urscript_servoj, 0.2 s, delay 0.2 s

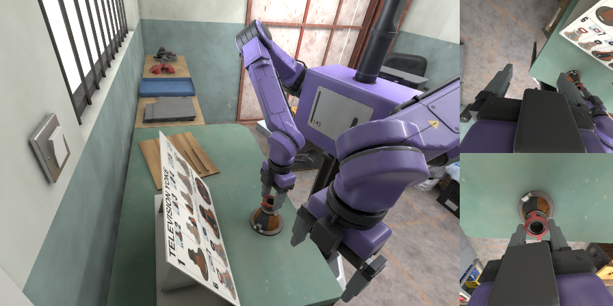R joints 126 2 55 104 -38 -64 101, 394 40 108, 0 -1 -100, -8 -100 1, 49. L joints 152 18 10 84 3 -85 32, 550 300 281, 0 0 -100, 0 -100 0, 94. Torso joints 724. Base. Camera 813 385 638, -48 -66 -58, -84 54 7
servoj([2.2007, 0.0306, 0.9542, 1.8092, -0.6611, -1.1233, 1.7637]) # right
rq_move(123) # right
servoj([2.6536, 0.3158, 0.1686, 1.4574, 0.0511, -1.4795, 0.5589]) # left
rq_move(0) # left
set_torso([0.724])
set_base([0.000, 0.000, 0.0000])

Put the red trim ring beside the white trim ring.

servoj([2.1958, 0.0247, 0.9495, 1.8082, -0.6674, -1.1139, 1.7636]) # right
rq_move(150) # right
servoj([2.6528, 0.3159, 0.1686, 1.4563, 0.0514, -1.4801, 0.5587]) # left
set_base([0.000, 0.000, -0.0001])
